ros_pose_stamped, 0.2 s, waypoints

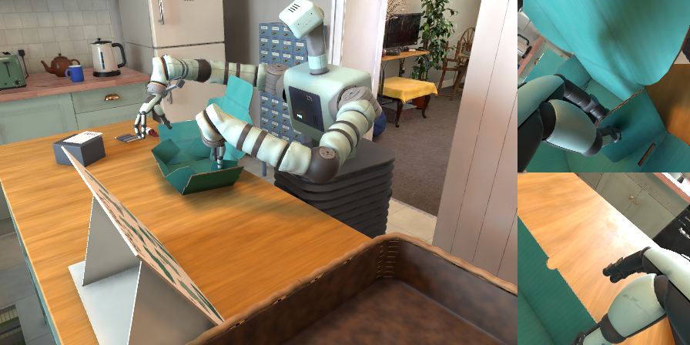R 631 -95 135, -13 20 -97, 97 25 -8, 81, tips 13 -10 103, 18 87 105, 4 89 106. L 507 110 67, -3 -8 -100, 33 94 -9, 0, tips 14 -35 104, 18 -43 105, 3 -44 106. Base. Camera 912 1093 522, -44 -80 -41, -88 48 -1
right_pose: {position: {x: 0.6309, y: -0.0949, z: 0.1347}, orientation: {x: -0.613, y: -0.781, z: -0.037, w: 0.115}}
right_gripper: {position: 0.0806}
right_thumb: {thumb_x: 0.0127, thumb_y: -0.0103, thumb_z: 0.1033}
right_index: {index_x: 0.0177, index_y: 0.0874, index_z: 0.1048}
right_middle: {middle_x: 0.0038, middle_y: 0.0892, middle_z: 0.1055}
left_pose: {position: {x: 0.5071, y: 0.1097, z: 0.0673}, orientation: {x: -0.168, y: -0.985, z: 0.044, w: 0.010}}
left_gripper: {position: 0.0000}
left_thumb: {thumb_x: 0.0136, thumb_y: -0.0347, thumb_z: 0.1035}
left_index: {index_x: 0.0175, index_y: -0.0435, index_z: 0.1045}
left_middle: {middle_x: 0.0029, middle_y: -0.0437, middle_z: 0.1057}
base: {forward: 0.0000, left: 0.0000, turn_left: 0.000}

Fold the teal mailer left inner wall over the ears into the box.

right_pose: {position: {x: 0.6257, y: -0.1149, z: 0.1383}, orientation: {x: -0.555, y: -0.825, z: -0.054, w: 0.092}}
right_thumb: {thumb_x: 0.0129, thumb_y: -0.0106, thumb_z: 0.1035}
right_index: {index_x: 0.0176, index_y: 0.0884, index_z: 0.1046}
right_middle: {middle_x: 0.0039, middle_y: 0.0889, middle_z: 0.1054}
left_pose: {position: {x: 0.5076, y: 0.1100, z: 0.0636}, orientation: {x: -0.167, y: -0.985, z: 0.043, w: 0.008}}
left_thumb: {thumb_x: 0.0176, thumb_y: -0.0681, thumb_z: 0.0828}
left_index: {index_x: 0.0156, index_y: -0.0198, index_z: 0.0897}
left_middle: {middle_x: 0.0049, middle_y: -0.0278, middle_z: 0.0948}
